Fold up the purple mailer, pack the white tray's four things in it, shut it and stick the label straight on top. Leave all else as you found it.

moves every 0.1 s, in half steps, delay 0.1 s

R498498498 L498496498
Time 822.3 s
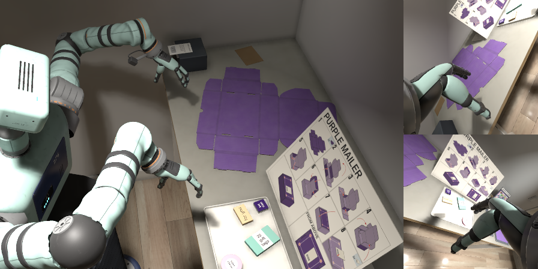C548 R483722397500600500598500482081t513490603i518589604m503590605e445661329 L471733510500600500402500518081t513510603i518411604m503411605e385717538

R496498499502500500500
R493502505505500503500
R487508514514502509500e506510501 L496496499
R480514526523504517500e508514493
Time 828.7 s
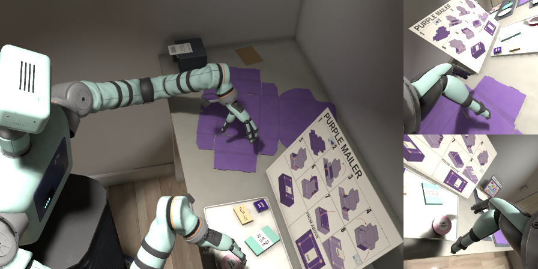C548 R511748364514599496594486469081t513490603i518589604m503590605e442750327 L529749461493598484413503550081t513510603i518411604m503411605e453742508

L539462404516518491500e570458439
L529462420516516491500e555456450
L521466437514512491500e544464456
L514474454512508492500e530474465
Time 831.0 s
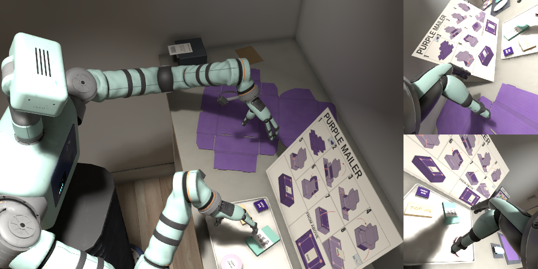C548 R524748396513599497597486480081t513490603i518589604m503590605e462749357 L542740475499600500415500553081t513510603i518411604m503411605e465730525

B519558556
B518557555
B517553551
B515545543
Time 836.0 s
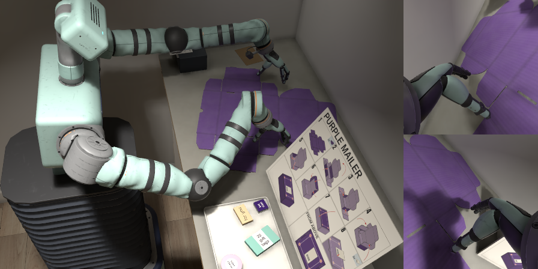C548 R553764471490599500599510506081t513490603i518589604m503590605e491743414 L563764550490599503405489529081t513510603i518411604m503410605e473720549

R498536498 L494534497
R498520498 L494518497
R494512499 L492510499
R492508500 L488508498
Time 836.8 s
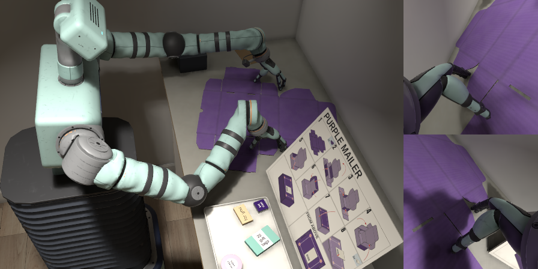C548 R551771471491600500599509506081t513490603i518589604m503593604e489747413 L560771550491600503404490528081t513510603i518411604m503408604e470726552

R499500482500486502500 L460500486500486502500m501504501
R502500480500486502500m499495501 L458500484500486502500
R502500480500486502500 L459500482500486502500m500505501
R501500482500486502500m499496501 L460500484500486502500m500504501
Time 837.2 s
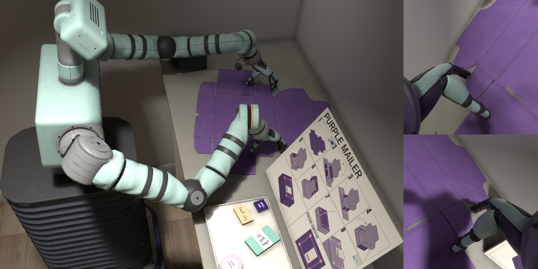C548 R551771468491600498598509517081t513490603i518589604m504590605e489748409 L552771547491600502402491518081t513510603i518410604m504409605e463736560

R501500482500486502500 L460500484500486502500
R501500484502488502500m499498501 L460500484499486504500
R499502484500488502500 L461500482499488504500m500503501
R499502482500486502500 L459500480502488502500i500501501
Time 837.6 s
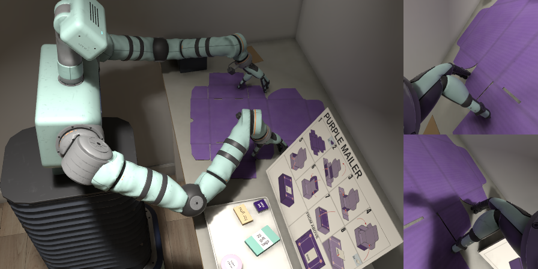C548 R552771465491600497595509528081t513490603i518589604m504589605e489748404 L543771543491600501401491506081t513510603i518410604m503410605e455742565

R501502484500486502500m498499501 L459500480502486502500
R501502484500488502500 L463500481499486504500
L476500487
R499502494500498502500m498499501 L489502494500498502500i501500500
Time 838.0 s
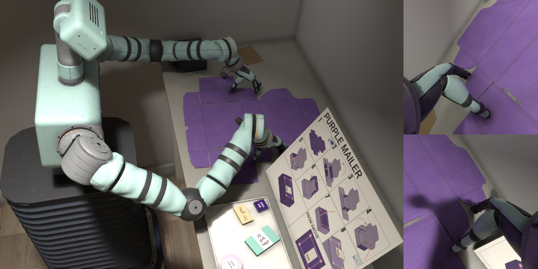C548 R552771462491600497593509536081t513490603i518589604m504589605e488748401 L537771540490600500400490498081t513510603i517412605m503411606e452745567

Rm498499501
Rm499500501 Li501499500
B499500500
Rm499500500 Lm501502500 B492498500
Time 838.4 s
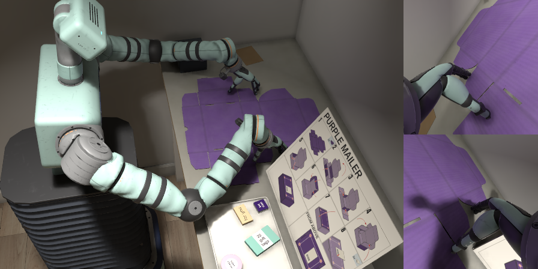C548 R552771462492600497593509537081t513490603i518589604m503589606e488748401 L536771540491600500400491497081t513511603i518412605m503411605e451745567

Rm499500500 Li501499500 B479495501
B464493501
Rm500492502 L487498493m502507502 B453490501
Rm500490503 Li500502501m501508502 B446488502
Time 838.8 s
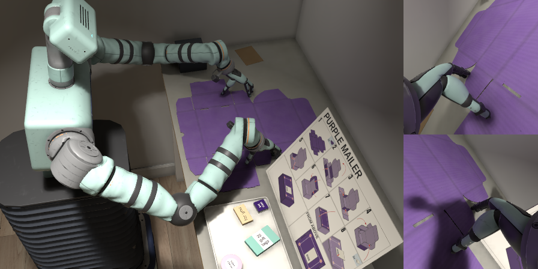C548 R542772458492600497593509537081t513490603i518590604m502597604e480748397 L527771536491600500400491497081t513511603i518409604m503407604e443745564

Rm501490502 Li500502501 B445488502
B448489502
Rm501495501 Lm500499500 B456491501
Lm499497500 B468494501
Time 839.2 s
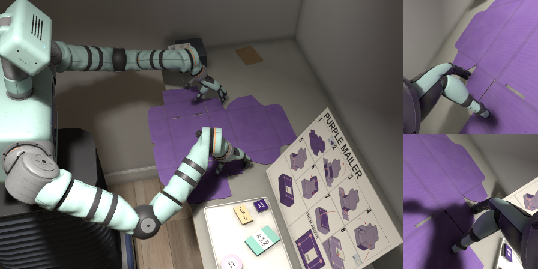C548 R519771449491600497592509537081t513490603i518589604m503588606e459748388 L503771526490600500401490497081t513511603i518411604m504413606e421745554

Rm500498500 Li499500500 B482496501
Rm500499500
hold
Rm500501500
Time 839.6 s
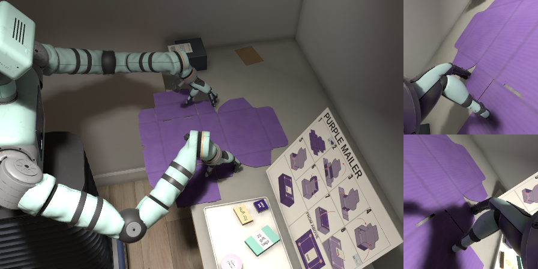C548 R514771446491600497592509537081t513489603i518589604m503584606e450747385 L497771524490600500401490497081t513511603i518411604m504413606e412745550

Rm500504500 Lm500496499
Rm500507500
Rm500508500 Lm499495499
Rm500508499
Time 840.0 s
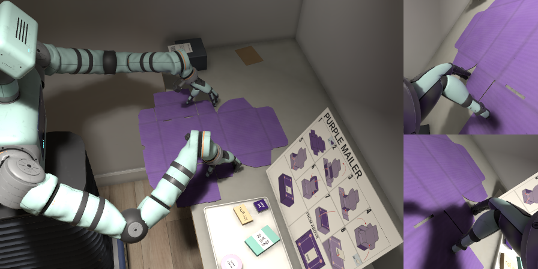C548 R513771446491600497592509537081t513489603i518589604m503585606e450748385 L497771524490600500401490497081t513511603i517411604m504411605e412745551

Rm501508499 Lm499496500
Rm501507499 L498500500
Rm501506499
R498492500500500500500 L500492500500500500500
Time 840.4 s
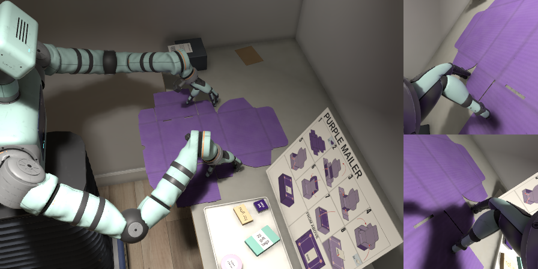C548 R513771446491600497592509537081t513489603i518589604m504591605e450748385 L497771524490600500401490497081t513511603i517411604m503409605e412745551

R498476500m500504500e497478504 L500476500e500474498
R498456500500500498500m499499501e493456507 L498456500500500498500m500501500e497450495
R494442499m499496501e488444510 L494442499m501502500e495438493
R492442498e491444513 L492442498e498440491
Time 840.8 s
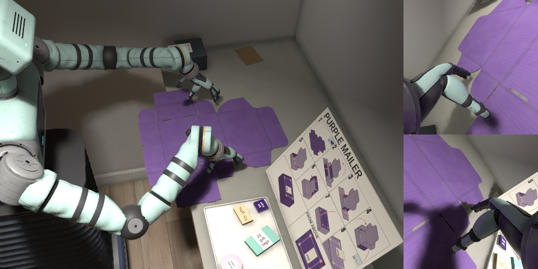C548 R514763447492600497592508537081t513489603i518589604m503592605e449740386 L497763524491600500400491497081t513511603i517411604m503409605e411736551

R496450499e491446513 L496450499m500502500e498446489
R500460498e489450512 L500460500e498450487
R500464500e489452512 L500464498e499452485
R500468500e489454512 L498470498500500502500e497456485
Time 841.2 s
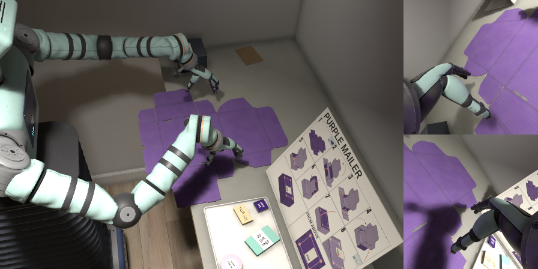C548 R513754446492600497592509537081t513489603i518589604m503590605e447732387 L497754524491600500400491497081t513511603i517411604m503410605e410727549

R498482498500500502500e487468512 L496484499e496468487
R496496499
L498500500
hold
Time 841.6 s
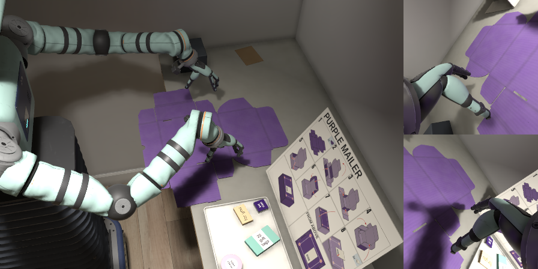C548 R513752447491600496592510537081t513489603i518589604m503590605e445725389 L497752524490600500401490497081t513511603i517411604m503411605e409721547

hold
hold
R501496496511508506500 L477502463499510496500
R505498493522516513500 L457510428499520494500
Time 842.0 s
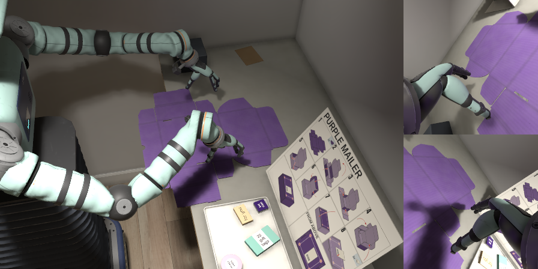C548 R514752447489599500593510535081t513489603i518589604m503590605e445725389 L496753521491600500400491500081t513511603i517411604m503411605e408722548

R508500491526520513500 L451512417499522494500
R508502491526520513500 L454512415497522493500
R509502494525518515500 L453514417497522493500
R509502494525518515500 L453514417497522493500
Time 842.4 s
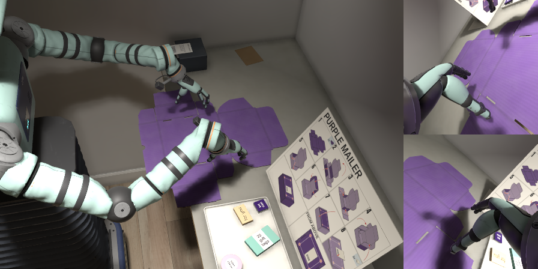C548 R516753446479595521596516524081t513489603i518589604m503590605e445726388 L486756503497600500401497516081t513511603i517411604m503411605e404729546

R507500495525520515500 L455518420499522494500
R505502493525520515500 L458526424499518494500
R505502493526520513500 L468540436499512496500
R507502495526520513500 L479552453
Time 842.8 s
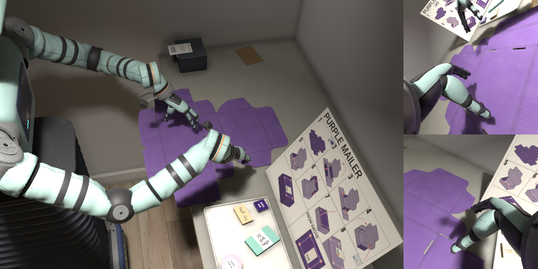C548 R518754445473588540596522515081t513489603i518589604m503590605e444727388 L478762488501600500404501528081t513511603i517411604m503411605e401734543

R507502495525518515500 L489546471
R507502495525518515500 L496532489
R507504495526520513500 L496522497
R505504495526520513500 L496516499
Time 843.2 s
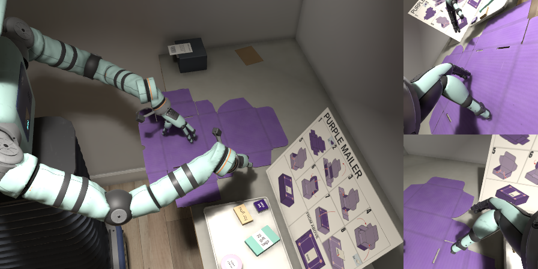C548 R520755445471574560595532506081t513489603i518589604m503590605e443728388 L477771483501600500405501530081t513511603i517411604m503411605e399739539

R503504495524518515500
R505504495525518515500 L498504502
R507504495525520515500 L500504502500502502500m501501501
R507504495525520515500
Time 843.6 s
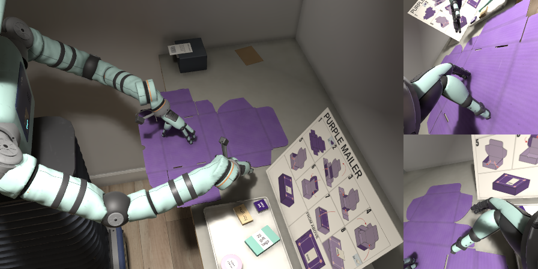C548 R522756444474555579590543499081t513489603i518589604m503590605e441731387 L476772483502600500405502530081t513511603i517411604m503410604e398740539

R507504495525520515500
R507504497525518515500 Lm501500502
R507506497524518513500
R505506497524518513500
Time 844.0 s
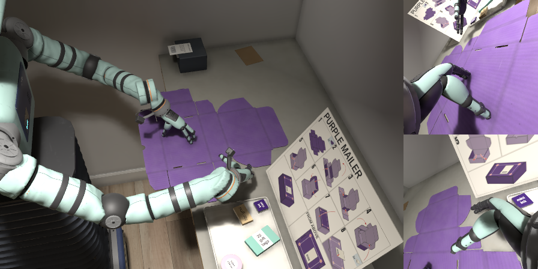C548 R524757444481536591584554496081t513489603i518589604m503590605e440733388 L477772483503600499405503530081t513511603i517411604m503410605e398740539

R503502496515512509500 Lm502500501
hold
hold
hold
R498518500 L496504499502500488500
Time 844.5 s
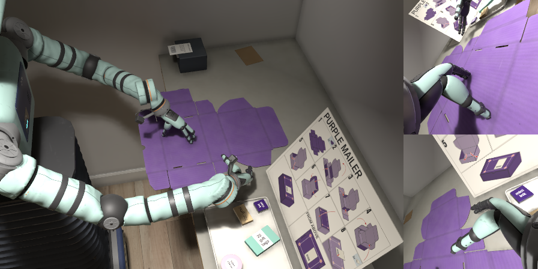C548 R524757444485530594582558495081t513489603i518589604m503590605e439734388 L477772483503600499405503530081t513511603i517411604m503410606e398740539

R496538497 L493502496506500473500
R496526497 L491500496507500467500m501500500
L490500498505502466500
L492498498502502478500t501498501m500501499
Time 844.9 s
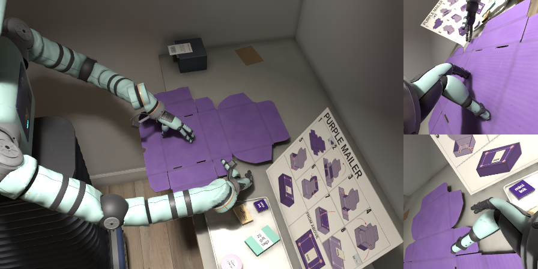C548 R524763443485530594582558495081t513489603i518589604m503590605e438735388 L476772482519598503406518530081t512512603i517411604m505410606e393744539

R497496505
R493498527 Lt501498501m499500499
R488498551
R483496562 Lt502498501
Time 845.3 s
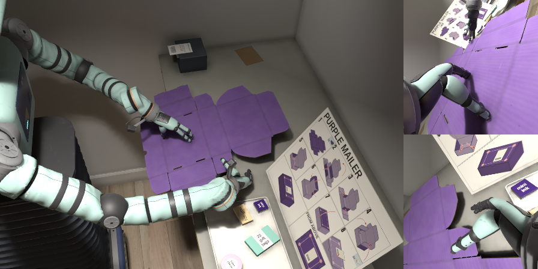C548 R523763447485530594582558495081t513489603i518589604m503590605e438735391 L476772482528596504409526531081t512511603i517411604m504411605e390746540

R484494562 L500498502500500502500t502497501
R484496562 L502500502497500514500
R484494558500500498500 L504502501496498528500
R481478533502498492500 L506504499495498536500
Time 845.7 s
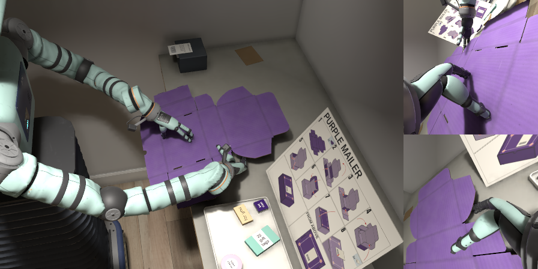C548 R520763459485530594582557495081t513489603i518589604m503590605e437736396 L476772483524597503408522531081t513511603i517411604m504410605e391745540

R476458505503494484500e485518475 L506506499495500536500m500502501
R467450493504494480500e479524461 L502506498498502522500m501502502
R459450490504494480500i501497501 Lt500501500
R453454489504494480500i502497501 Lm502502502
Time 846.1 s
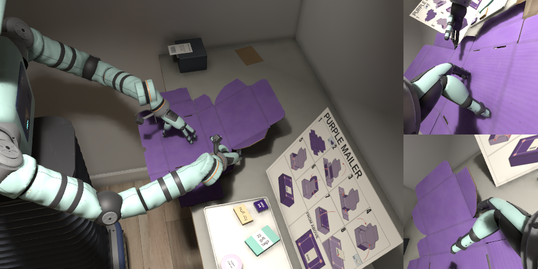C548 R515756463485530594587549498081t513489603i517591603m503590605e433740393 L477772482504600500405504530081t514509604i517411604m502409604e398741538

R449460488504492480500i502496502 Lm503502502
R445468487504492482500i502495502 Lt499501500
R444476487504494482500 L498510500499500506500
R441486488504494482500i502494502 Lm503502502
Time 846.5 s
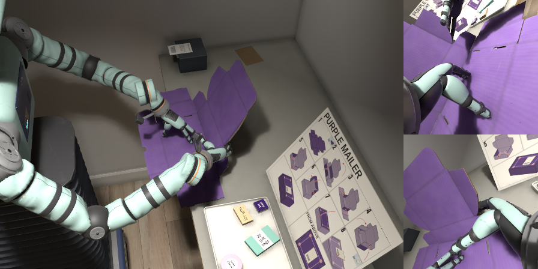C548 R503748459486530594593535503081t513489603i517591603m503591605e423749384 L477772482504600500405504530081t513511603i517411604m503410605e398741538

R437494487504492482500m501498500
R437502487503492484500m501497500
R439508488503494486500i501497501 Lt500499500
R441514488502496490500m501496501e444524487 Lm502501501
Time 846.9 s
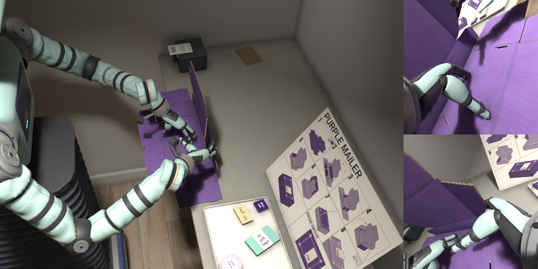C548 R492747457486530594597524507081t513489603i519588605m503592605e414753380 L477772482503600499405503530081t513511603i517411604m503411606e398740538

R447518489i500499500m500495501e447522491
R467512493i499502499m500494501
R488504498502498500500i499503499m500493501 Lt500499501
R498500500i499503499 Lm501501500
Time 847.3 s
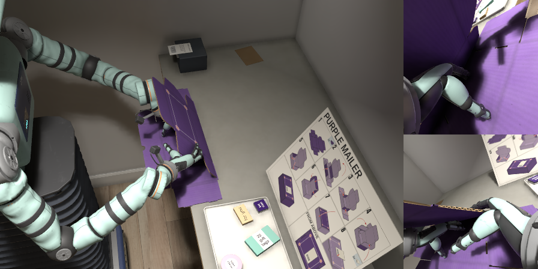C548 R481750454486530594598520508081t513489603i519586605m504593604e403758378 L477772482503600499405503530081t513511603i517411604m504411606e398741538

Rm499492502 Lt500498501m501500500
Rm499491502
hold
Rm499491502
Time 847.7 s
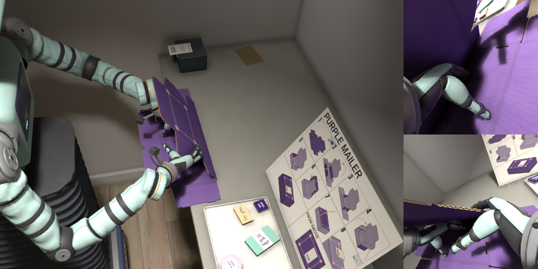C548 R481750454486529595598519509081t513489603i518589604m504592605e403758377 L477772482503600499405503530081t513511603i517411604m504412605e398741538

Rm499491502 Lm500499501
R505496503m499491502
R536486511498500508500m499490501 Lm500498501
R572478518497502514500m499492501 Lt501498501
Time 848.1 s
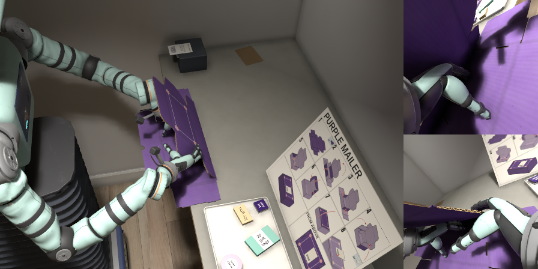C548 R483750454485529595598520509081t513489603i518589604m504588606e404758378 L477772482503600499405503530081t512511603i517411604m504411605e398741538

R591484522496506518500
R596496521496508522500m499499500 Lm500498500
R595510507495508524500m500503500 Lm499498500
R588522489496508522500m501506499
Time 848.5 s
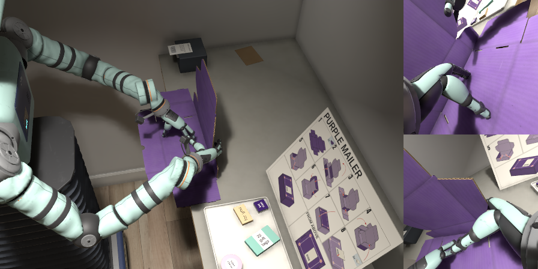C548 R504749459484529594593536505081t513489603i518589604m503583606e425747384 L477772482503600499405503530081t513510603i517411604m504411605e398740538

R571532469491506513500m501506499
R554538456487502504500m500504499
R531536447481498492500
R513532445477494481500m500501500 Lm499498500
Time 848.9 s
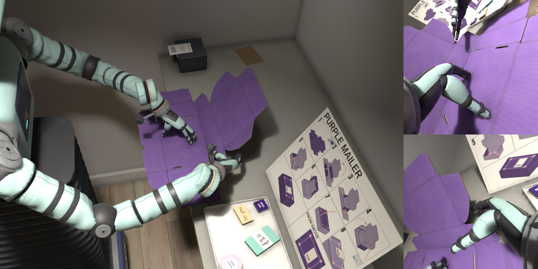C548 R515756452484535592591540501081t513490603i518589604m503589605e432741385 L477772482503600499405503530081t513510603i517411604m504411605e398740538

R503532445478490477500 Lm499497500
R498532451478490477500
R480532476481494482500e476520489
R465530503486496487500 Lm499498500
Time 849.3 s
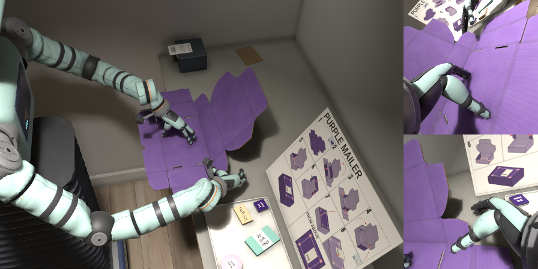C548 R516764441485552584597525502081t513489603i518589604m503589605e431742380 L476772482503600499405503530081t512510603i517411604m504410605e398740538

R471518511
hold
hold
hold
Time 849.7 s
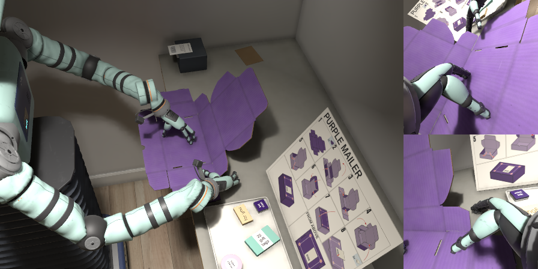C548 R511768442486556582598521502081t513489603i518589604m503589605e426746379 L476772482502600499405503531081t512510603i517411604m504410605e398740538

R500498500500498500500 Lm498498501
R495496503 Lt502499500
R476490516500502500500
R458480528
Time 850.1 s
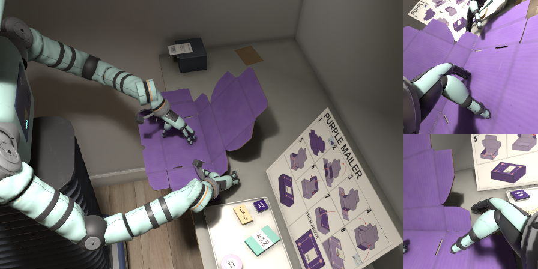C548 R509767443486556582598521502081t513489603i518589604m503589605e424747379 L477772482503600499405503531081t513510603i517411604m503410605e398740538

R447470520502504500500
R444464505504504501500 Lt501500500m499498500
R445466509508504502500
R447468520514504503500 Lt501499500
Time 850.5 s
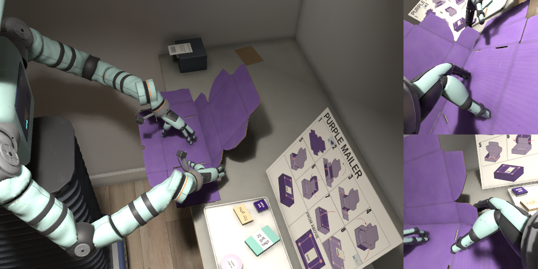C548 R497760446489554584598521499081t513489603i518590604m503589605e416752376 L476772482503600499405503531081t513510603i517411604m503410605e398740538

R454476536522504504500
R462484547526506503500i500498501
R472496558526506501500 L500506502t501498500
R485508562524506501500e482512527
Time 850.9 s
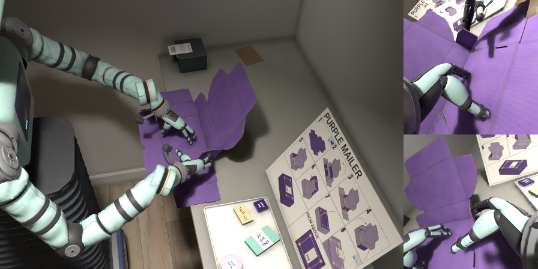C548 R489757456492538592597524499081t513489603i517591603m503589605e408757382 L476772482503600499405503531081t513509603i517411604m503410605e398740538

R498516559520506502500i501497501e504498509 Lt501497501
R508522551514506503500i500499500e518492504 Lt501496501
R515522540506504501500e523490507 Lm499500501
R516520532502504500500i500501500e520494514
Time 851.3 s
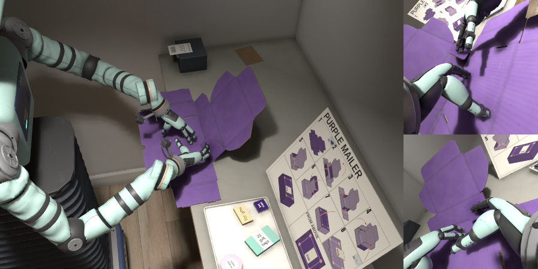C548 R490760466495528596597525497081t513489603i518588604m504589605e409756383 L476772482502600499405503531081t513509603i517411604m503409605e398740538

R511510518i500501500e509496514
hold
Rm500501500
R500500498
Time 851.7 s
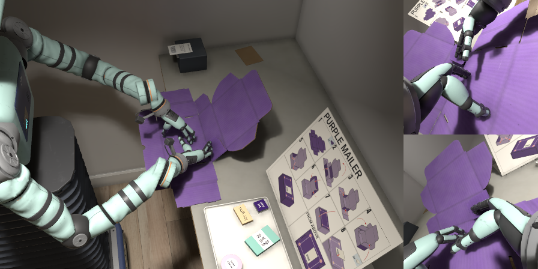C548 R492762470497528596597525496081t513489603i518588605m504589605e411755385 L476772482502600499405503531081t514508603i517411604m503409605e398740538

Lm500501500
Lt500497500
R502496480
R504492438 Lm499502501
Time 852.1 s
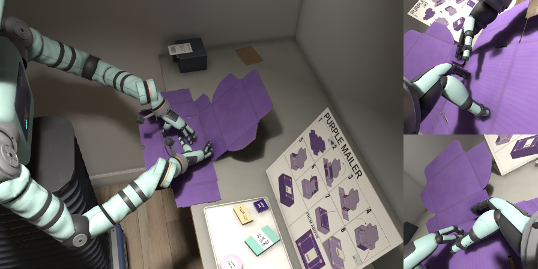C548 R492762469497528596597525496081t513489603i518587605m504589605e411755385 L477772482502600499405502530081t514508603i517411604m504409605e398740538

R500488408502498498500 Lm499502501
R487488404505496497500
R461490421509490496500 L502500498502504500500t499498501m499503501
R428494451516484493500 L509486498502512500500
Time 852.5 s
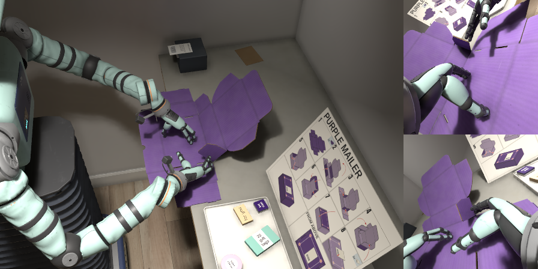C548 R488760449494525597597523500081t513489603i518587605m504590605e407753366 L477772482502600500405502532081t514507603i517411604m503410605e399740538

R406496471520480490500e434502444 L517478497500522502500t499500501
R397496475523478488500e424506460 L521484496500528502500t500503500m501500500
R396496477523478488500e421510476 L521492496500532500500m501499500
R396496477523478488500e416512493 L522496494500532500500t500504500
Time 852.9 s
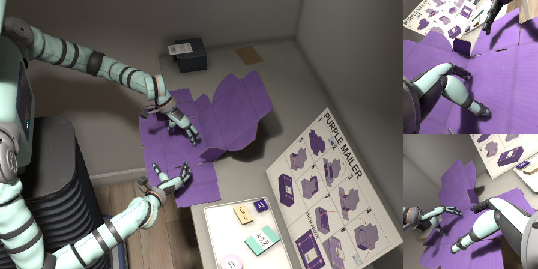C548 R470760443483513598598516515081t513489603i518587605m504590605e396754357 L481769481501600500412501547081t513508604i517411604m503412606e403736539

R398498478522478490500e413514505 L521502496500528500500
R398500480522478490500 L517508497498520498500
R402510493520480490500 L509514498498512498500
R411528517516486493500 L502518500500506500500
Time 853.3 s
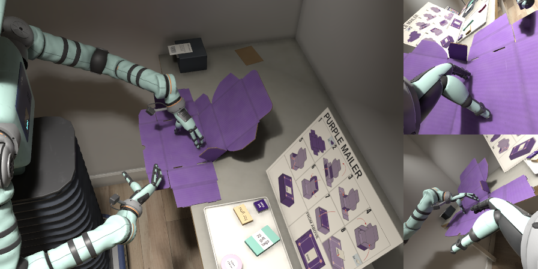C548 R445760438467498594594503533081t513489603i518587605m504590605e372756357 L485771480501600499423502563081t513511603i517411604m503411606e407733537

R425548540509490496500 L498518502
R440560557 Lm500499500
R465568564
R495572566e517518558
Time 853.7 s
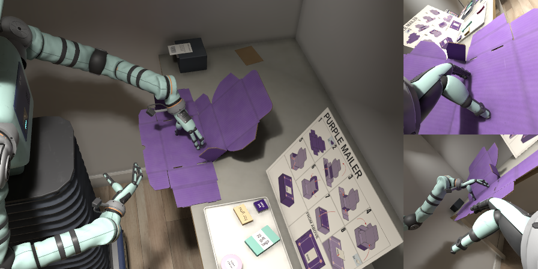C548 R432771447463495593593500537081t513489603i518587605m504590605e364758365 L485772480503600498423503564081t513511603i517411604m503410605e407733537

R521554557e541514539
R540508535498502500500e544508513
R540470516494508499500
R524450511490514498500
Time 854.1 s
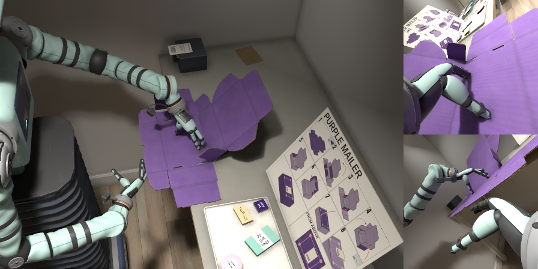C548 R438777458465496594594500535081t513489603i517587605m504590605e372761374 L486772480503600498423503564081t513511603i517411604m503411605e407733537

R516442513488522498500 Lm501499501
R515440515486530497500i501504499 Lt500499500
R522442521486532497500i502505498e491496492
R532448525487532495500i503506498e486506530
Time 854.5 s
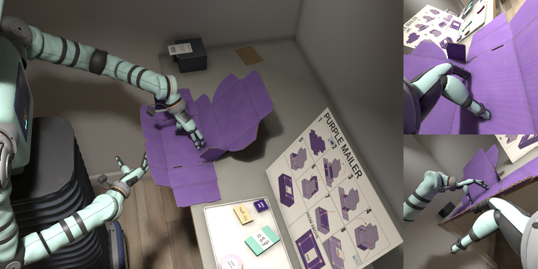C548 R443766461484506599599502515081t513489603i515585605m504590605e369760370 L486772480502600499423503564081t513512603i517411604m503411605e407733537

R542458523487528495500i503507498e483512564 Lt500498501
R553470521484518497500i504507498e505512568
R558484518482510498500i504506498e533508547 Lm501498502
R560500514480504500500e557506520 Lm501499502
